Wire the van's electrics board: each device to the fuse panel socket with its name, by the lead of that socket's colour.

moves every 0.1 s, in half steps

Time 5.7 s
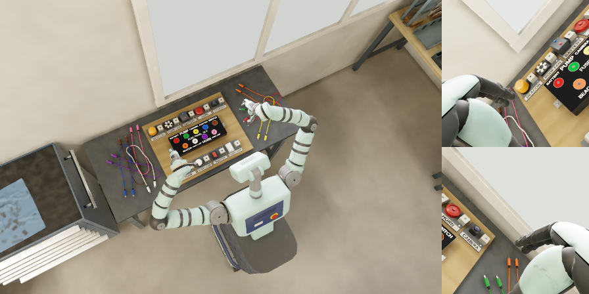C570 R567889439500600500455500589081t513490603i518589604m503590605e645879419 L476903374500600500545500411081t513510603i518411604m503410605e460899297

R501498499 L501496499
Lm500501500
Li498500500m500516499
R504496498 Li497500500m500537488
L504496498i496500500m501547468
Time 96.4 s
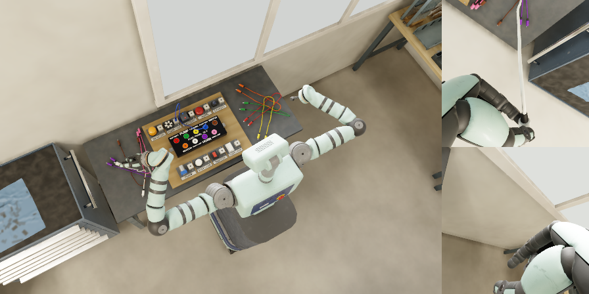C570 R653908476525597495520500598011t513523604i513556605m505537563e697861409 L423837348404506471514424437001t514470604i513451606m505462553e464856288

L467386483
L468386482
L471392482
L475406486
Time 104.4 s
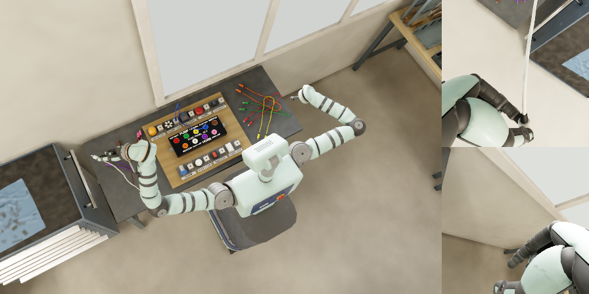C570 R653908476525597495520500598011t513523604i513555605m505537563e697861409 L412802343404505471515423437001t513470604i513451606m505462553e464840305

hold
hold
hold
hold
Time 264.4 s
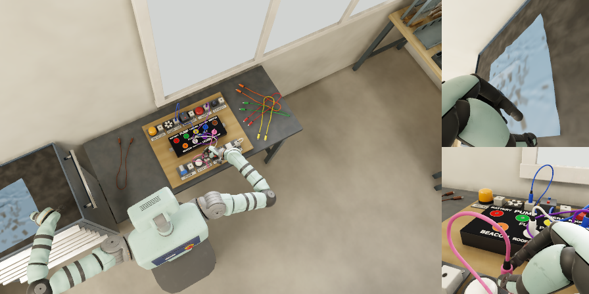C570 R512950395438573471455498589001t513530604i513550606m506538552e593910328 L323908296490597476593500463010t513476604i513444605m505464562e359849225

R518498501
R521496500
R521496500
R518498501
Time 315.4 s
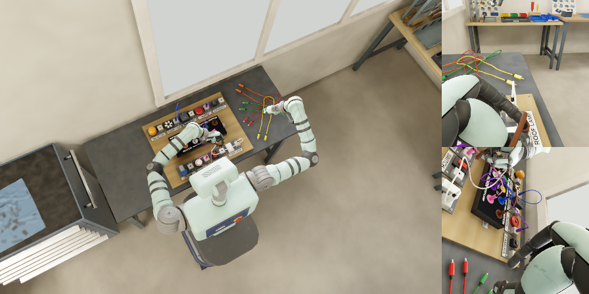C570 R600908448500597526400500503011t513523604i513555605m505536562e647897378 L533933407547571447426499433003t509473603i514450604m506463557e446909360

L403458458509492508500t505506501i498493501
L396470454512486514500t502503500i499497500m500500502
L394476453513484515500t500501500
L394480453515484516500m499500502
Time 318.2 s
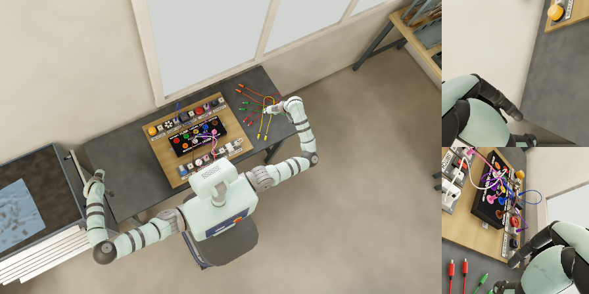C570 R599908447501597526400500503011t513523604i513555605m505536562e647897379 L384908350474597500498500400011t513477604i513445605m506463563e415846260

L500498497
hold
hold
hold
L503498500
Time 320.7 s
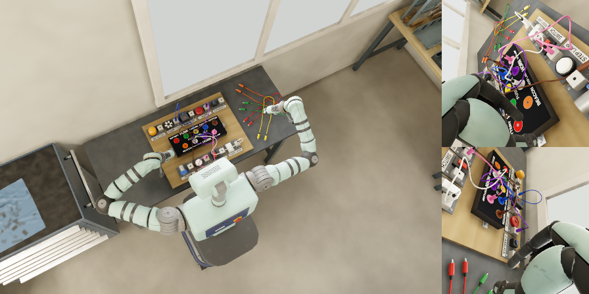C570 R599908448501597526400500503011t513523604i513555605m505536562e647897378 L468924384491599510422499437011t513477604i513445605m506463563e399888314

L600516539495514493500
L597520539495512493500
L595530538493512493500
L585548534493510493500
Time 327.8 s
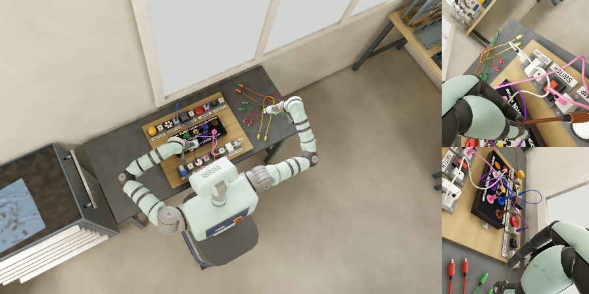C570 R599908448501597526400500503011t513523604i513555605m505536562e647897378 L497928397500600500414500448000t509464605i514459605m506463553e417896345

hold
hold
hold
L496498496
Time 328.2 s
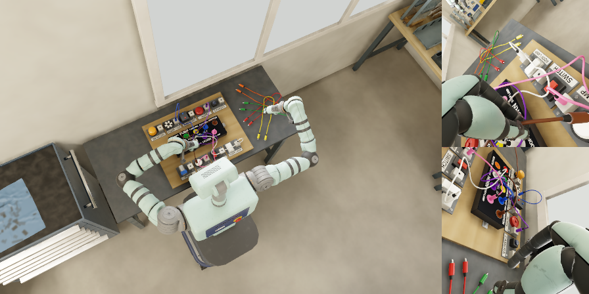C570 R599908448501597526400500503011t513523604i513555605m505536562e647897378 L497928397500600500414500448000t509464605i514459605m506462553e417896345

L484498494
L468496490
L448496483
L432498479
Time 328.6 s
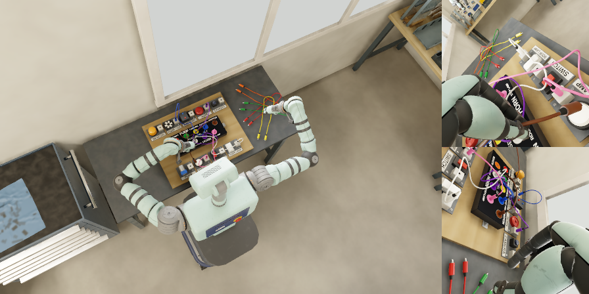C570 R600908448501597526400500503011t513523604i513555605m505536562e647897378 L491928395500600500414500448000t509464605i514459605m506463553e413896340

L425498478
L424498477
L422498478
L422498478
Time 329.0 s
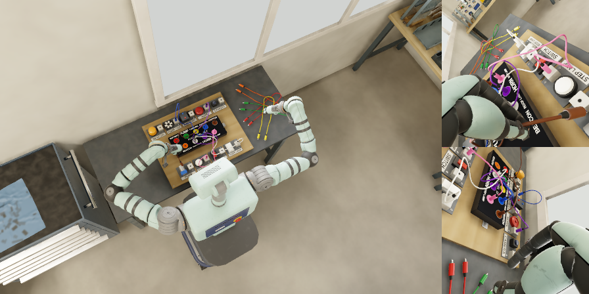C570 R599908448501597526400500503011t513523604i513555605m505536562e647897378 L474928391500600500414500448000t509464605i514459605m506463553e405895327

L424496477
L424496477
L421498477
L421498477
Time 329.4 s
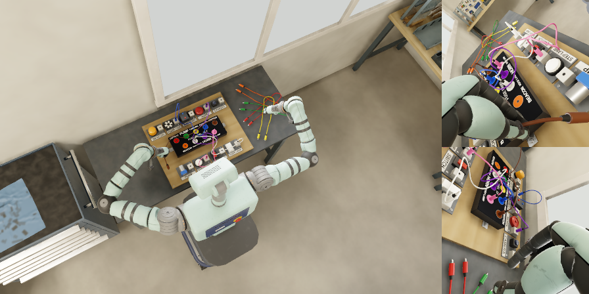C570 R599908448501597526400500503011t513523604i513555605m505536562e647897378 L456928387500600500414500448000t509464605i514459605m506463553e400893314

L424498477
L425498478
L422500478
L422502478
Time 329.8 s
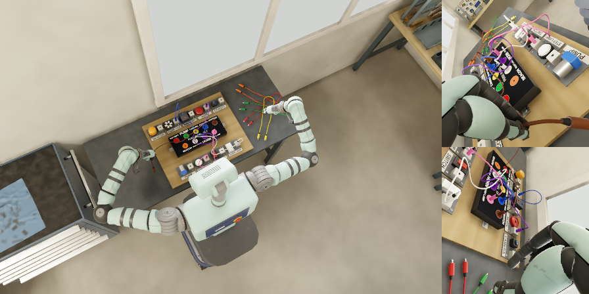C570 R599908448501597526400500503011t513523604i513555605m505536562e647897378 L439928382501600500414501448000t509464605i514459605m506463553e398890303

L425510478
L433520482
L461540492
L493560502
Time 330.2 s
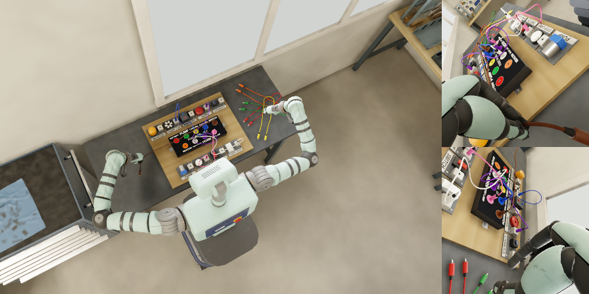C570 R599908447501597526400500503011t513523604i513555605m505536562e647897378 L426934379501600500414501448000t509464605i514459605m506462553e397892298

L515568511
L528568514
L532564515
L530558514
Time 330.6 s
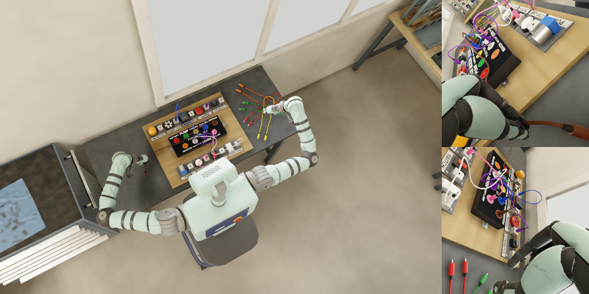C570 R599908448501597526400500503011t513523604i513555605m505536562e647897378 L431950383500600500414500448000t509464605i514460605m506462553e399901301

L526548510
L520536508
L516528506
L512524505
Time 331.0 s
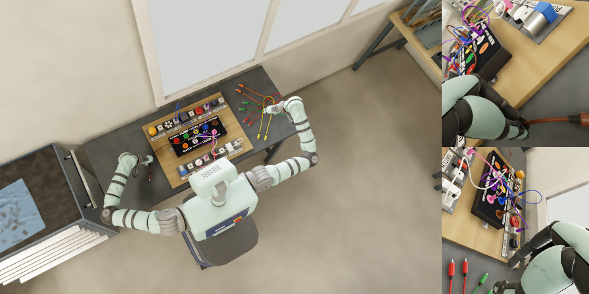C570 R599908448501597526400500503011t513523604i513555605m505536562e647897378 L435959385500600500414500448000t509464605i514460605m506462553e402908304

L510518504
L507510501
L504504498
L501500499
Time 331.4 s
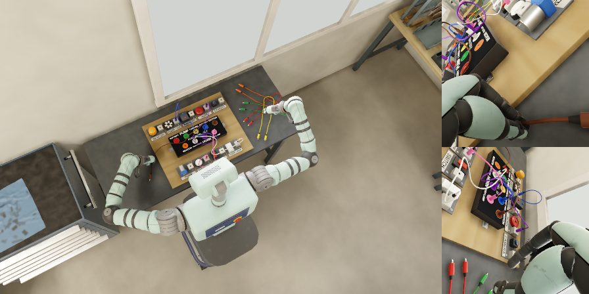C570 R599908448501597526400500503011t513523604i513555605m505536562e647897378 L437962386500600500414500448000t509464605i514460605m506462553e403910305

hold
hold
Lt505484495m500500499
Lt504491497i501506497m500500501
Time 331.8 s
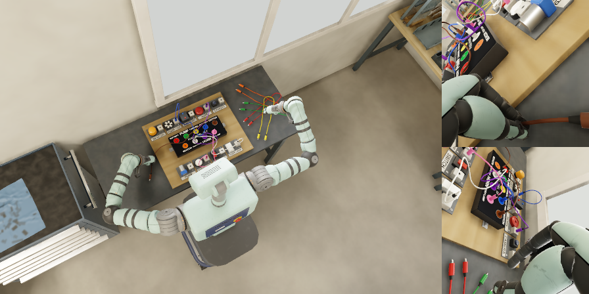C570 R599908448501597526400500503011t513523604i513555605m505536562e647897378 L437962386500600500414500448000t509464605i514460605m506462553e403910305

Lt504503499i499494500m500501504
Lt504512500i498486501m500500506
Lt504514500i498484501m500500505
Lt502510500i499490501m500500502
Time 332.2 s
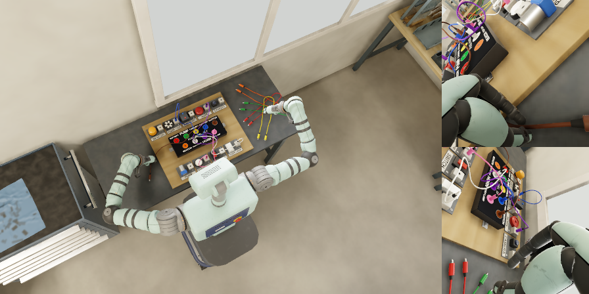C570 R599908448501597526400500503011t513523604i513555605m505536562e647897378 L437962386500600500414500448004t512473605i513448605m506463559e403910305

Li500496500m500500502
hold
Lm500500502
hold
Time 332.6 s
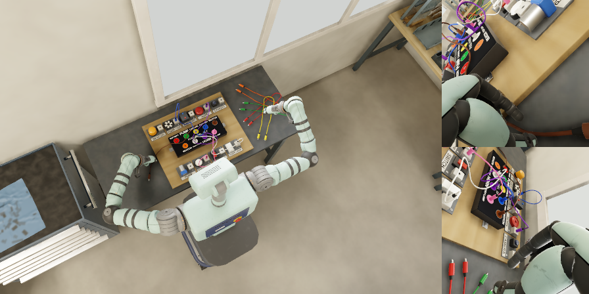C570 R599908448501597526400500503011t513523604i513555605m505536562e647897378 L437962386500600500414500448011t513477605i513445605m506463561e403910305

hold
Lm500500501
L500496497
L500486497
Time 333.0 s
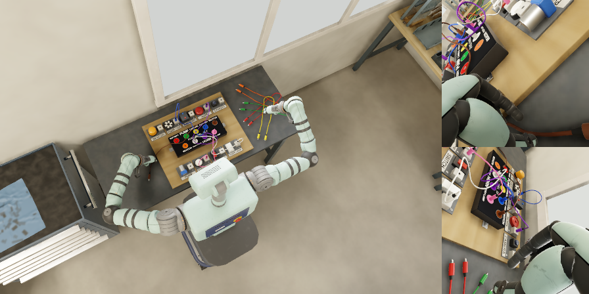C570 R599908448501597526400500503011t513523604i513555605m505536562e647897378 L437962386500600500414500448011t513477605i513444605m506463562e403910305

L500476497
L500462497
L499448499
L500440500
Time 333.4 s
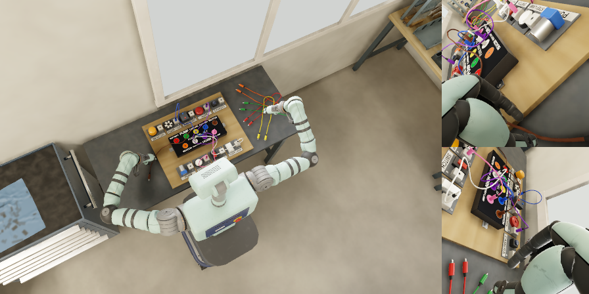C570 R599908448501597526400500503011t513523604i513555605m505536562e647897378 L437953386500600500414500448011t513477605i513444605m506463562e401906305

L500440497
L500444497
L500452497
L500464497
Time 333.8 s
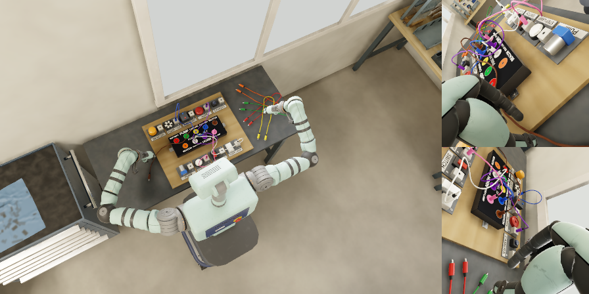C570 R599908448501597526400500503011t513523604i513555605m505536562e647897378 L437942386500600500414500448011t513477605i513444605m506463562e399899305

L500476497
L499486499
hold
hold
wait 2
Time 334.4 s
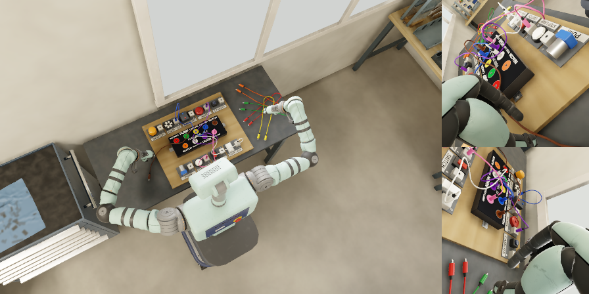C570 R599908448501597526400500503011t513523604i513555605m505536562e647897378 L437940386500600500414500448011t513477605i513444605m506463562e399897306

hold
L501498499
hold
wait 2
L501492496503492503500
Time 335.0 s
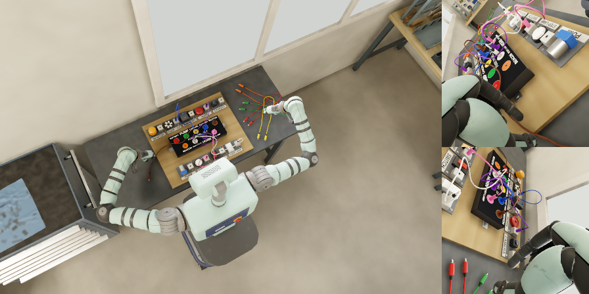C570 R599908448501597526400500503011t513523604i513555605m505536562e647897378 L437940386500600500414500448011t513477605i513444605m506463562e399898306

L501488496506482503500
L501484496507470504500
L501484496509460508500
L503484497511454512500
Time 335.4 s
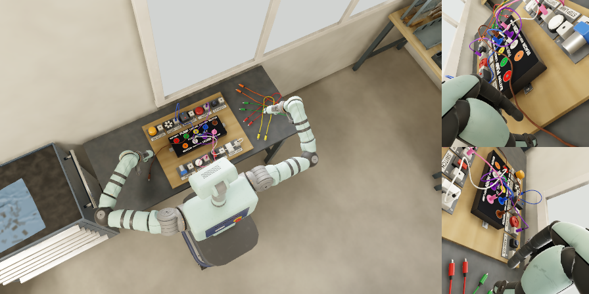C570 R599908447501597526400500503011t513523604i513555605m505536562e647897378 L437937386495600504428500431011t513477605i513444605m506463562e398894300

L501482499511452512500
L503482500509452511500
L503484503508452512500
L504484504508454512500
